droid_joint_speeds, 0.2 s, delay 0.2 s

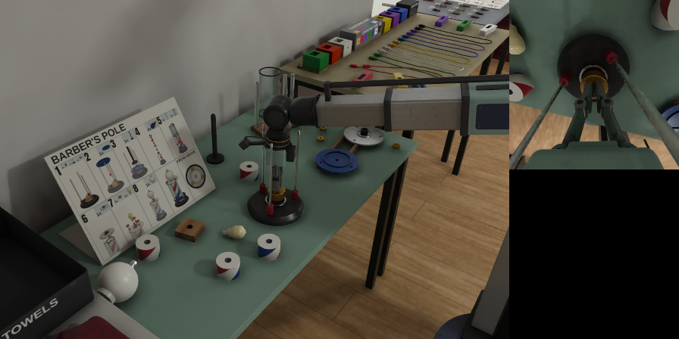R joints 71 80 143 143 0 -80 -4, 288 -693 82, 0 0 -100, -92 -40 0, 6. Torso joints 695. Base. Camera 1225 -81 893, -67 -49 -56, -59 80 0

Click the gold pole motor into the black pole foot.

[-0.01, -0.02, 0.004, 0.004, 0.00, 0.02, 0.01, 1.00, 0.000, 0.000, 0.000, 0.00]
